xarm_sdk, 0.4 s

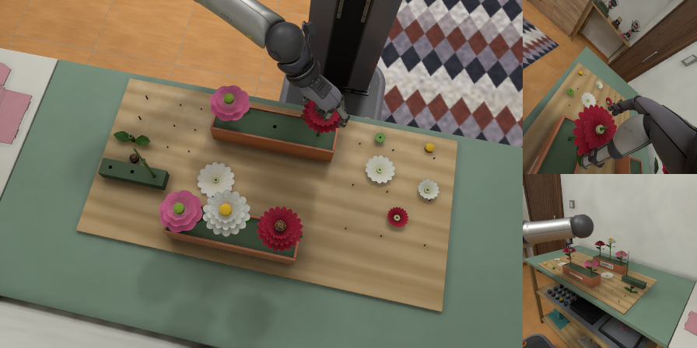R 428 -42 979, 0 0 -100, 38 92 0, 79, tips 12 -6 104, 20 85 106, 5 85 105, -9 34 53. Base. Camera 886 -65 1859, -31 -8 -95, -21 98 -1
arm.set_servo_cartesian([427.8, -42.2, 979.4, 179.9, 0.0, 157.4])
arm.set_gripper_position(828)
arm.move_thumb(12.4, -5.9, 104.4)
arm.move_index(19.8, 85.2, 105.6)
arm.move_middle(5.4, 85.3, 105.5)
arm.move_ring(-8.6, 34.0, 52.7)
base.move(0.0, 0.0, 0.0)

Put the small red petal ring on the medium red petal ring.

arm.set_servo_cartesian([428.6, -41.8, 994.0, 179.9, 0.0, 157.2])
arm.set_gripper_position(849)
arm.move_thumb(12.5, -7.5, 104.7)
arm.move_index(19.7, 86.1, 105.6)
arm.move_middle(5.4, 86.9, 105.4)
arm.move_ring(-8.6, 33.9, 55.1)
